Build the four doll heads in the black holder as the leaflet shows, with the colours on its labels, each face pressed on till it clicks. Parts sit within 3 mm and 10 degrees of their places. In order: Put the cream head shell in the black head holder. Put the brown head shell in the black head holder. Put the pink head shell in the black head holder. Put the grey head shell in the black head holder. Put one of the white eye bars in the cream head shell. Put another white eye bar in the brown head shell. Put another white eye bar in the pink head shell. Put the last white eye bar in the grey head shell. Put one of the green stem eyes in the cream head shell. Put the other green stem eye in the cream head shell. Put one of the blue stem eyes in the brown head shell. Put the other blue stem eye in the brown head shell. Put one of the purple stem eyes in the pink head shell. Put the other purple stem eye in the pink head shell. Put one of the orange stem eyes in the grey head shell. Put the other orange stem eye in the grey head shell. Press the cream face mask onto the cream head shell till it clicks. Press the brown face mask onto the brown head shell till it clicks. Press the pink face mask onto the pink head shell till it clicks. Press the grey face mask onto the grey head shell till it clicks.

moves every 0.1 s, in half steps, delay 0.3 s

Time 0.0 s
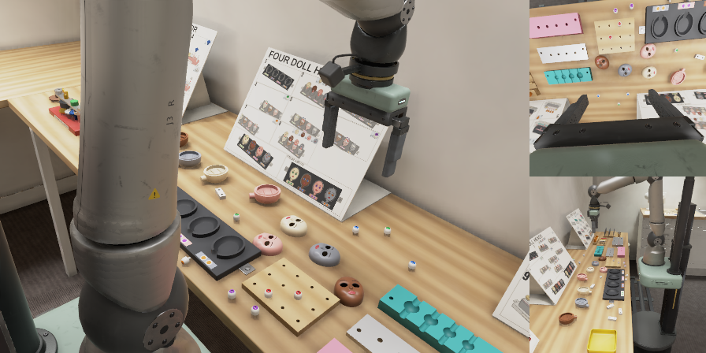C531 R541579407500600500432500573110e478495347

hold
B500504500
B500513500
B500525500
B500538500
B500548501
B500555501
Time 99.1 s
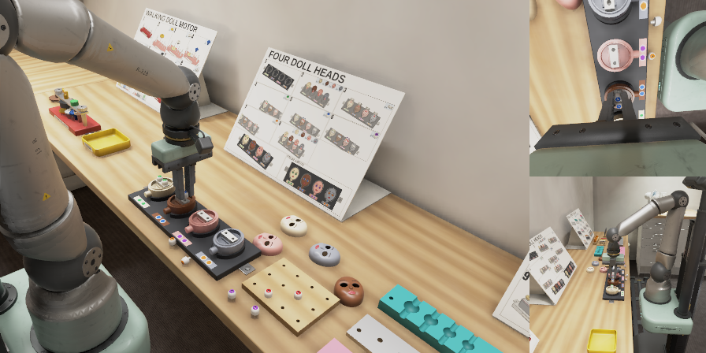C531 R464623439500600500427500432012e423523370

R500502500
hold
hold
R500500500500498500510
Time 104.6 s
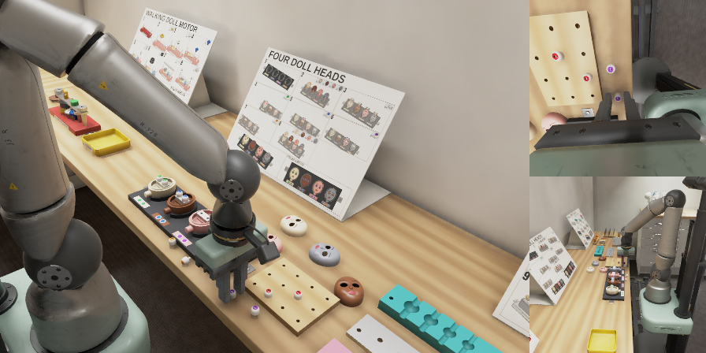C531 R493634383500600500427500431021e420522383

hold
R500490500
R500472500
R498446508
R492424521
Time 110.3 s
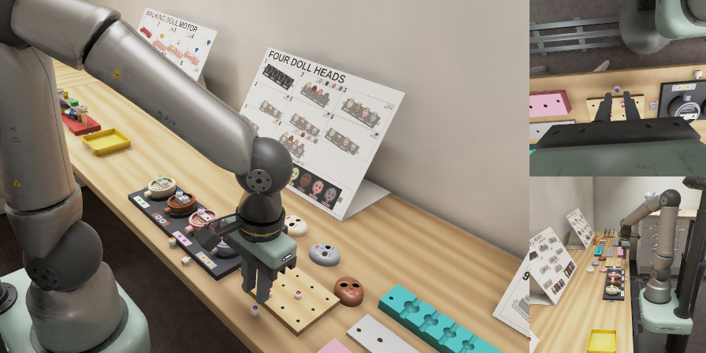C531 R503625375500600501431499573021e425522386

hold
hold
R502518501
R502534501
R500532500
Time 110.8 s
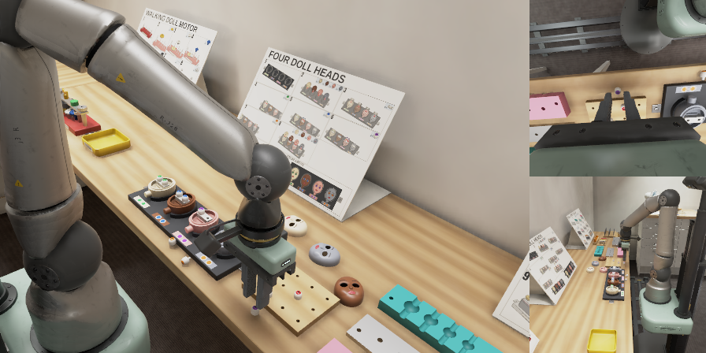C531 R503627375500600500432500573021e426522385

R498522499
R500512500
R500504500
hold
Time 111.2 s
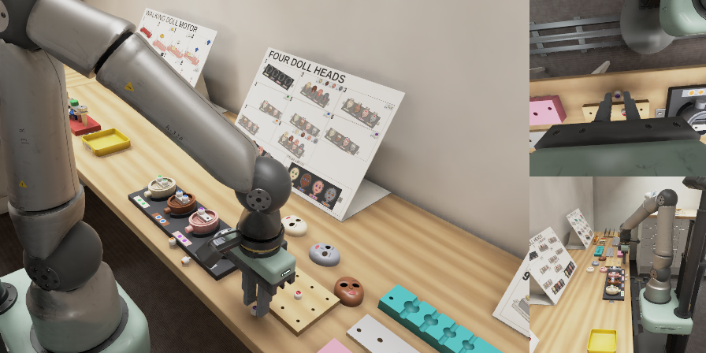C531 R503632375500600500432500573021e429522385

hold
R500500500500500500479
hold
hold
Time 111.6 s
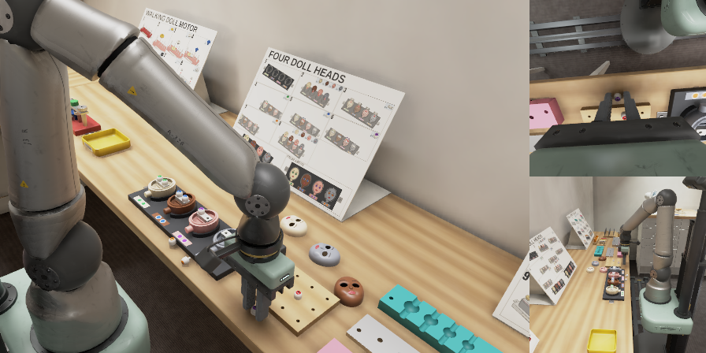C531 R503634375500600500432500573021e430522385

hold
R500496500
R500480500
R499460502500496500500
R493436515500478500500
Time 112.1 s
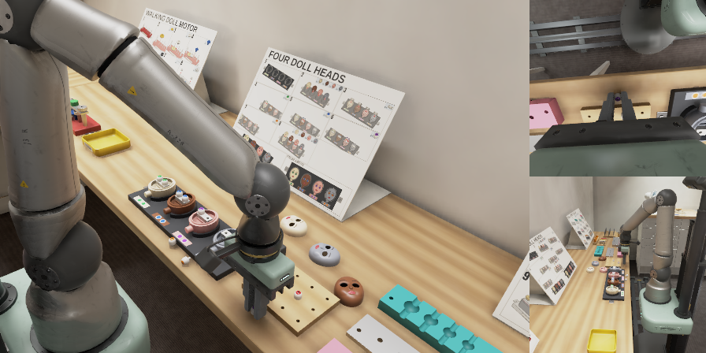C531 R503634375500600500432500573012e430522385

R486420531500458500500
R469434558499436502500e437504515
R458462580501420503500
R454484587501414503500
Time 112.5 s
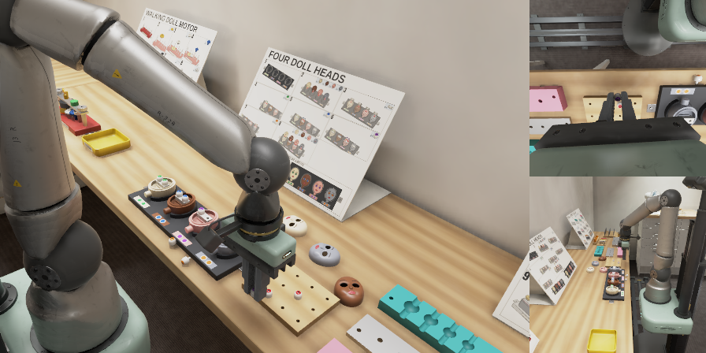C531 R502623377501600500424501564012e424522386

R454494587502414501500
R455500590502414501500
R454502587500414500500
R454504587500420500500
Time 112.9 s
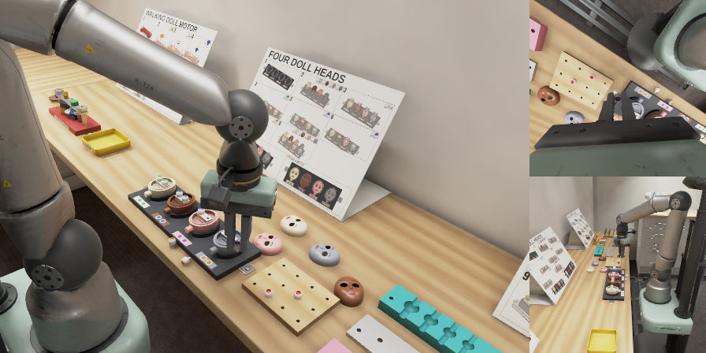C531 R493615395500600499400500509012e411523387

R455506585502430501500e492502490
R463510571502450501500
R473516556502470501500
R485520533502486501500
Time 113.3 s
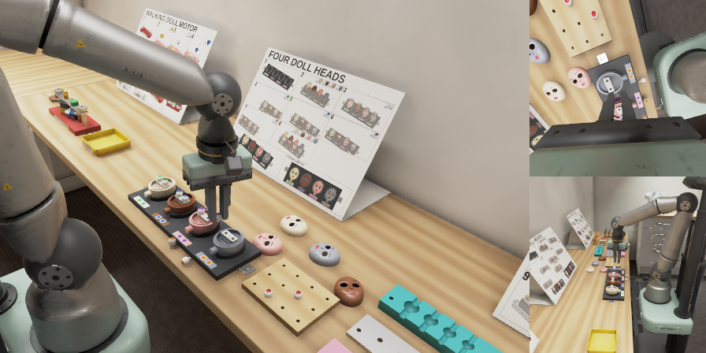C531 R483616414500600499415500448012e405524384

R493520515
hold
R500502500
hold
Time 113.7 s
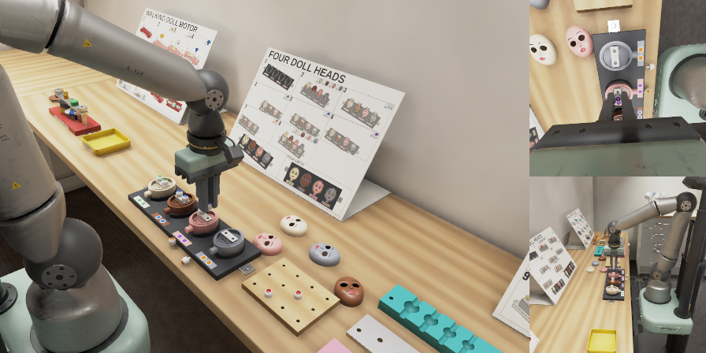C531 R478619425500600500427500431012e406524383

hold
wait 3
R500508500
R500516500
R500516500
